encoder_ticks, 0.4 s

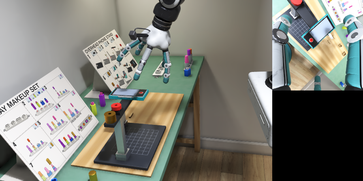R joints 13 -8 133 0 30 86, 501 -102 321, 42 -10 -90, -17 -99 3, 158, tips 0 -90 147, 86 -28 147, 53 72 146, -53 73 146, -86 -28 146. Torso joints 684. Base. Camera 343 847 670, 19 -89 -42, -98 -16 -10
2197,1957,3557,2049,2387,3030,158,0,-90,147,86,-28,147,53,72,146,-53,73,146,-86,-28,146,684,0,0,2048

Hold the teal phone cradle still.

done
